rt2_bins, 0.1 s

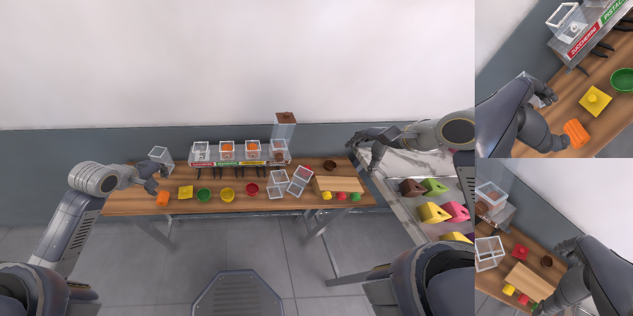R 420 -388 1045, 0 0 -100, 100 0 0, 96, tips 15 -12 123, 21 106 124, 4 106 125, -13 107 122, -28 104 102. L 439 264 912, 3 2 -100, -98 22 -2, 59, tips 15 -10 125, 23 -83 126, 7 -84 125, -10 -40 66, -21 -39 59. Base. Camera 110 -4 1420, 65 -3 -76, -4 -100 0

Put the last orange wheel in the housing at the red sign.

0 128 128 128 128 128 128 0 128 128 128 128 128 128 128 128 128 128 128 128 128 128 128 126 131 120 126 129 140 99 128 128 128 128 128 128 128 128 128 128 128 128 128 128 128 128 128 128
